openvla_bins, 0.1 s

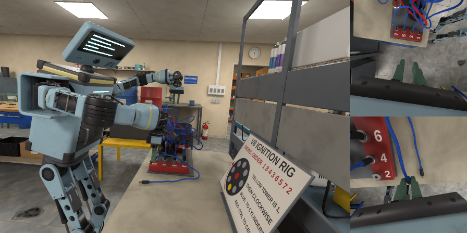R -109 208 851, -15 98 14, 11 16 -98, 13. L 6 -112 1336, -8 99 -10, -99 -7 14, 21. Base. Camera 455, 5 -99 -16

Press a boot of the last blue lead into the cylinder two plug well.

128 125 130 129 129 114 0 128 128 128 128 128 128 49 128 128 128
